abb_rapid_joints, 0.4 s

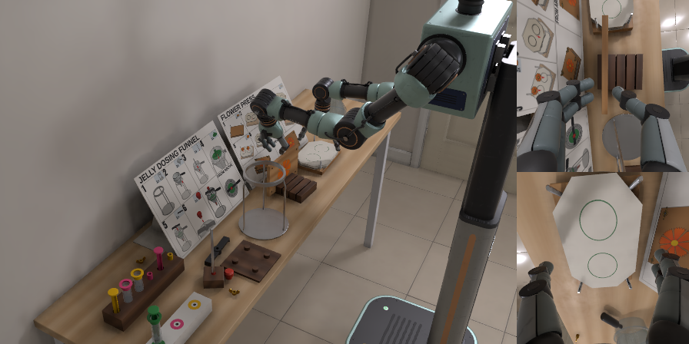R joints 24 -2 59 -3 -81 3, 542 -228 74, 2 -2 -100, 100 -3 2, 126, tips 0 -81 142, 12 79 144, -12 80 143. L joints 33 -10 60 14 -91 -4, 585 60 185, 0 -39 -92, -99 15 -6, 26, tips 0 22 146, 12 -21 147, -12 -21 147. Torso joints 914. Base. Camera -184 1579 1229, 40 -73 -56, -87 -49 1
T_ROB_R: MoveAbsJ [23.5,-1.6,58.8,-2.7,-81.1,3.0], vmax, fine, tool0;
T_ROB_R: g_MoveTo 126.1;
T_ROB_R: Set_thumb [0.0,-81.0,142.2];
T_ROB_R: Set_index [11.5,79.5,143.6];
T_ROB_R: Set_middle [-11.5,79.5,143.4];
T_ROB_L: MoveAbsJ [33.0,-9.9,59.8,14.4,-91.1,-3.5], vmax, fine, tool0;
T_ROB_L: g_MoveTo 25.9;
T_ROB_L: Set_thumb [0.0,22.2,145.6];
T_ROB_L: Set_index [11.5,-20.7,146.6];
T_ROB_L: Set_middle [-11.5,-20.8,146.7];
Set_torso [914.2];
Set_base [0.0,0.0,0.0];

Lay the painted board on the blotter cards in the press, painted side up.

T_ROB_R: Set_thumb [0.0,-80.6,142.4];
T_ROB_R: Set_index [11.5,79.4,143.7];
T_ROB_R: Set_middle [-11.5,79.1,143.3];
T_ROB_L: MoveAbsJ [34.7,-10.7,57.2,11.5,-91.7,0.3], vmax, fine, tool0;
T_ROB_L: g_MoveTo 25.8;
T_ROB_L: Set_thumb [0.0,22.1,145.9];
T_ROB_L: Set_index [11.5,-20.8,146.5];
T_ROB_L: Set_middle [-11.5,-20.9,146.6];
Set_base [-0.1,0.0,0.0];
